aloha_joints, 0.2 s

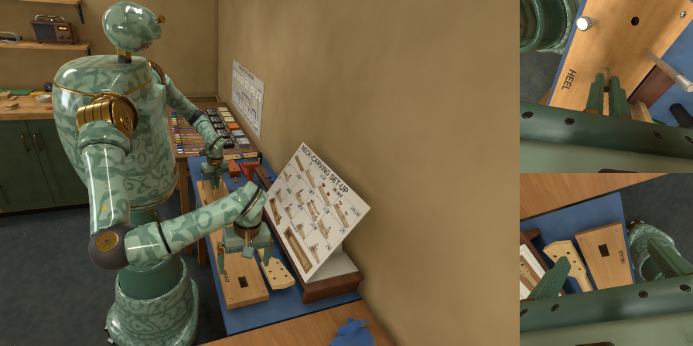R joints 17 58 -12 107 109 -131 -31, 378 -425 1059, 0 0 -100, -98 -18 0, 110. L joints 37 35 -74 118 81 -115 50, 288 126 939, 0 1 -100, 89 46 0, 9. Torso joints 490. Base. Camera 315 -943 1656, 13 85 -51, 99 -11 8
[0.640, 0.612, -1.288, 2.057, 1.412, -1.999, 0.877, 0.08, 0.303, 1.009, -0.211, 1.865, 1.899, -2.284, -0.548, 1.00, 0.490, 0.000, 0.000, 0.000]

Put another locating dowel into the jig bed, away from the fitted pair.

[0.630, 0.608, -1.288, 2.041, 1.392, -1.982, 0.860, 0.00, 0.303, 1.008, -0.211, 1.865, 1.898, -2.284, -0.548, 1.00, 0.490, 0.000, 0.000, -0.001]
